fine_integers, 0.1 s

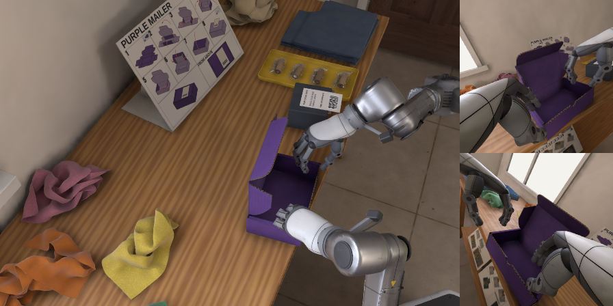R 606 -57 888, 8 16 -98, 82 55 16, 34, tips 15 26 134, 25 75 135, 6 76 135, -11 75 131. L 569 114 886, 12 -40 -91, -98 11 -18, 43, tips 14 -21 134, 25 -80 136, 7 -81 136, -12 -81 131. Base. Camera 460 696 1832, 29 -57 -77, -90 -44 -1
60600,-5747,88814,-14575,-27638,-2868,3350,1451,2595,13418,2451,7493,13541,637,7638,13544,-1092,7522,13111,56923,11369,88600,18941,-22060,5844,4314,1375,-2116,13401,2466,-8020,13560,675,-8080,13555,-1180,-8096,13128,0,0,0

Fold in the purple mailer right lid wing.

60007,-10354,88796,-15555,-25135,-4581,1608,1551,4295,13018,2350,6493,13341,637,7038,13444,-1094,7455,13112,57579,8211,88621,19201,-23675,4111,4336,1408,-2121,13405,2464,-8025,13558,672,-8027,13548,-1178,-8103,13125,-3,4,2
